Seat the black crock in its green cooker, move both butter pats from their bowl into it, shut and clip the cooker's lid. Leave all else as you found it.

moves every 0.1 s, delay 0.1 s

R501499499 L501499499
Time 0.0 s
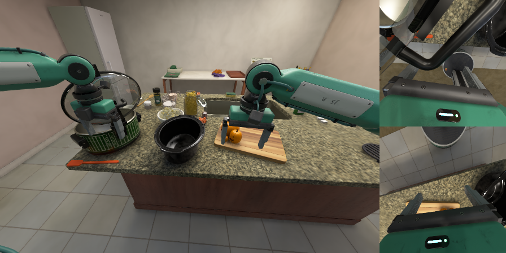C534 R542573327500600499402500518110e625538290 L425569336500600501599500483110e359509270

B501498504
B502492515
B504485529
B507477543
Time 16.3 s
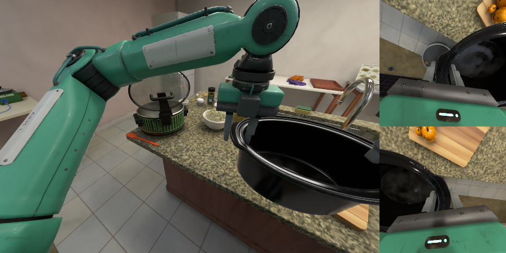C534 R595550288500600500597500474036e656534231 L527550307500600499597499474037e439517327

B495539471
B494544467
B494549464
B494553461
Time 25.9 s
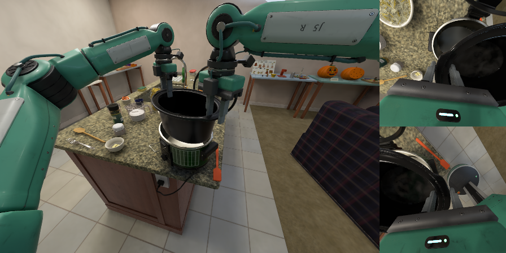C534 R517550331500600500563500422036e600499284 L472550386501600498562498422036e408522324

R488503517499503501500 L495504524502502501500e518505507
R498506510 L502507514502501501500e514506506
R505508505 L507508507e510506504
R505504500 L506504501e507504503
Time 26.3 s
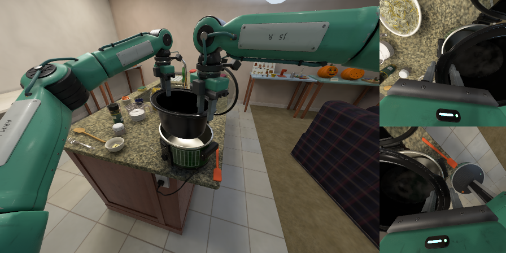C534 R513555339500600500560500420036e592502289 L471554396501600498559498419036e414525327

R502498497499500500500 Le505503502
hold
hold
R502503497 L503504498
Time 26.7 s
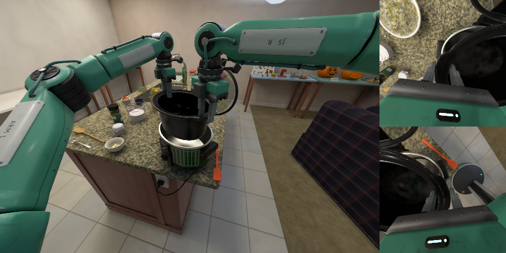C534 R513555340500600500559500420036e593502290 L471555397501600498559498419036e414525327

R503513497 L504514498e500506502
R504523497 L504524498e497511503
R503527498 L504528498e495513502
R502530497 L503531497e495516503
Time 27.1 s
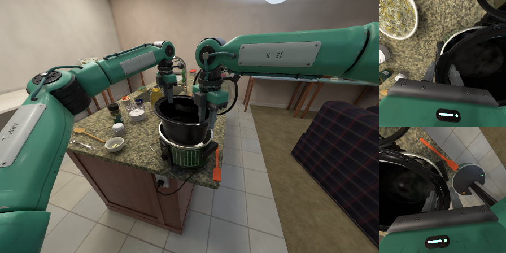C534 R514566339500600500559500420036e595506292 L472566397501600498559498419036e411530328

R501529497 L501530497e496514503
R500528497 L501529497e496514502
R500525498 L501526497e498513503
R500518498 L501519498e501510503
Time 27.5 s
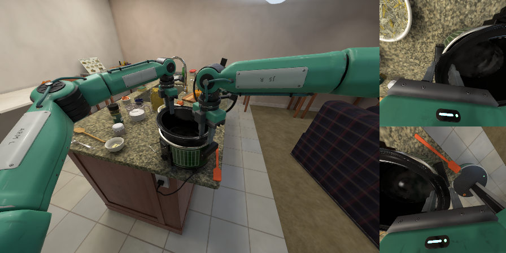C534 R514579339500600500559500420036e596510294 L472579396501600498559498419036e409535329

R501511498 L501511498e502506502
R500506497 L501506497e502503501
R500504497 L501504497e502503501
R500504498 L501504498e503505502
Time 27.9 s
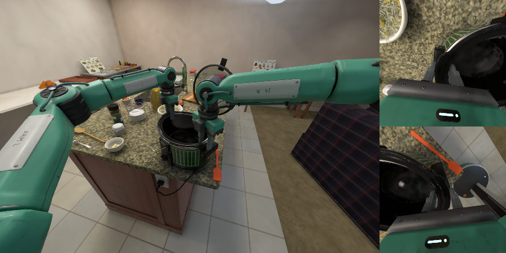C534 R514586339500600500560500420036e596513296 L472586396501600498559498419036e407538329

R501504499 L501504498e503504502
L502501498e504501501
Le505500501
hold
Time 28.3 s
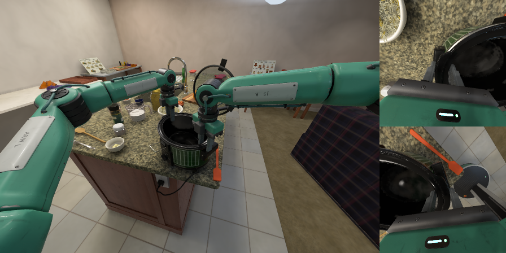C534 R514587340500600500560501420035e596514297 L472587397502600498559498420036e407540330

hold
R501503499500500500520 L502503499502500502520
hold
R501502499
L500498499
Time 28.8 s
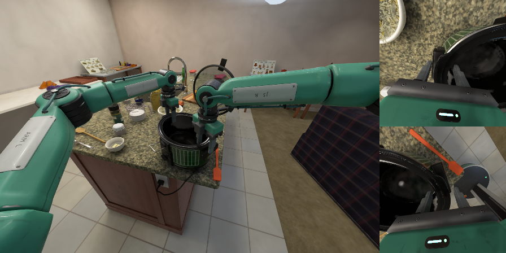C534 R514588340500600501560501420055e596514297 L472588397501600499559499420056e407540330

R500497498 L500497498
L500497498
R501498498 L500497499
R501498499 L500497499
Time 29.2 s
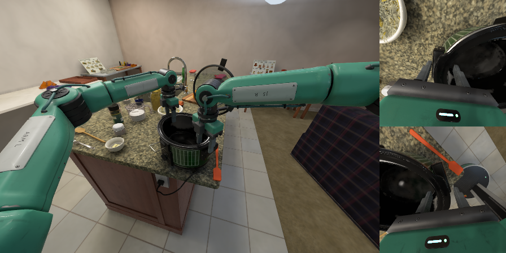C534 R514588340500600500560500420055e596514297 L472588397500600500559500420056e407540330

R501497499 L501497499
R500494499 L501495498
R499486499 L500485498
R499476499 L499474498
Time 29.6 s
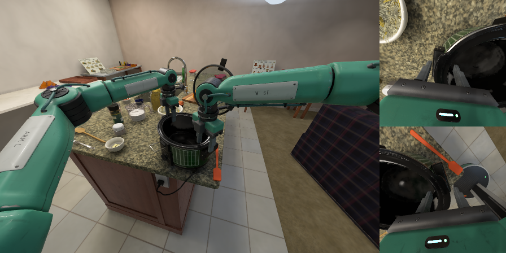C534 R514585340500600500560500420055e595513297 L472585397500600500559500420056e407538330

R504467496504499506500 L496461497500499500500e505483497
R511463491508497513489 L490455495500497500485e501479494
R521468487511496520500 L476462488500492500500
R526475485513495523500 L461476482500488501500
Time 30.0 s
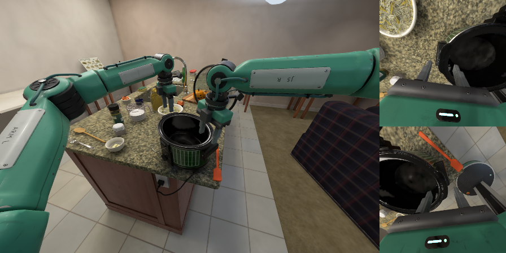C534 R518571337483598510561519423045e610511288 L467569395500600500564500423041e405531327

R528480488514495524500 L451490481500486501500
R528481493514495524500 L448498481500485500500e457502479
R532482502514495524500 L448502480500484500500e458504477
R535483512514495524500 L448501479500484500500e460506476
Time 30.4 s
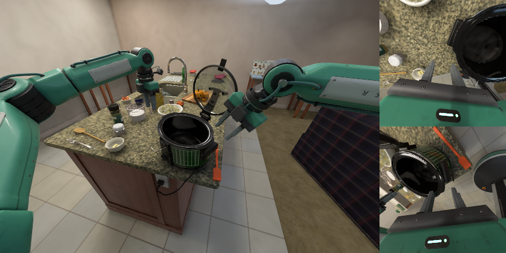C534 R528564334453585525555550433044e631521275 L448567388500600500577500437041e390531320

R538485523515496523500 L448501479499484500500e463507475
R538486532515497522500 L448501480499485500500
R538487536515498521500 L448503480500485500500
R538487538515498520500 L449506480500485500500
